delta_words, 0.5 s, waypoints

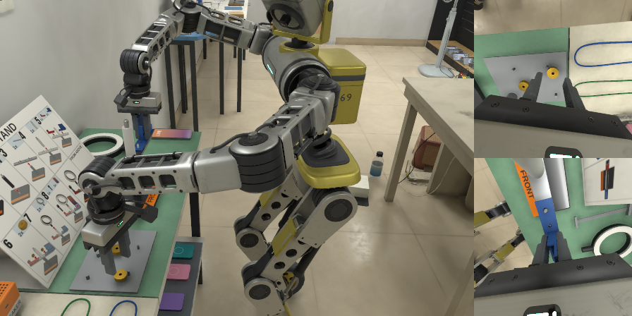R -262 526 994, -1 100 -2, -100 -1 8, 16. L -240 609 590, 0 100 0, -34 0 -94, 42. Base. Camera 1472, 1 52 86, 100 -1 0

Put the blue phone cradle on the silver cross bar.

R left 1 down 8 close 16
